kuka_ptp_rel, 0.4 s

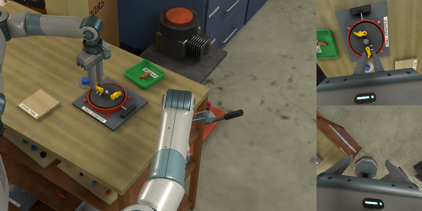R joints 107 13 -88 86 -74 97 -106, 602 12 262, 0 0 -100, 0 -100 0, 128. L joints -43 82 45 113 86 -94 -30, 396 598 71, -1 0 -100, -74 -67 1, 24. Torso joints 686. Base. Camera 436 -829 1382, 10 70 -71, 99 -13 1

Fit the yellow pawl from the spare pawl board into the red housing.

R: PTP_REL {A1 0.06, A2 -0.01, A3 0.03, A4 -0.06, A5 0.05, A6 0.06, A7 -0.03}
L: PTP_REL {A1 -4.05, A2 0.58, A3 2.37, A4 -0.13, A5 0.07, A6 1.81, A7 0.07}
